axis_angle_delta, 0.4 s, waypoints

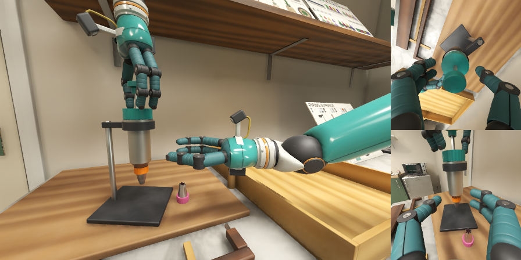R 476 -32 143, 28 96 -1, 96 -28 0, 54, tips 0 -36 146, 12 35 146, -12 35 146. L 501 52 244, -1 -1 -100, 84 54 -1, 75, tips 0 47 145, 12 -45 147, -12 -45 147. Base. Head -10 8. Camera 199 -16 226, 98 -17 -14, -17 -99 0

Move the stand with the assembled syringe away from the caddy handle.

right position: 0.0 0.0 0.0; rotation: -0.15 -0.11 -0.98 0.1; gripper: 5.4; thumb: 0.0 0.0 -0.1; index: 0.0 0.0 0.0; middle: 0.0 0.0 0.0
left position: 0.0 0.0 -3.4; rotation: 0.04 0.01 1.00 1.1; gripper: 7.6; thumb: 0.0 0.0 0.0; index: 0.0 -0.1 0.0; middle: 0.0 0.0 0.0
base: 0.0 0.0 0.0
head: 0.1 0.0
